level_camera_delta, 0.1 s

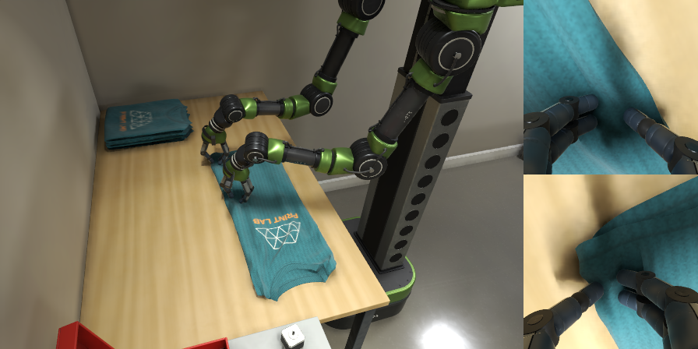R -167 871 1131, 0 100 0, 100 0 6, 13, tips 0 -16 145, 12 15 146, -12 14 147. L -76 875 933, 0 100 0, -93 0 35, 25, tips 0 22 146, 12 -21 147, -12 -21 146. Base. Camera 1716, 1 64 77, 100 -1 0

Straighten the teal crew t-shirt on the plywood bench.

R500506500500500500501t500500500i500500501m500500499 L500508500500500500501t500500501i500500499m500500500 B500500500
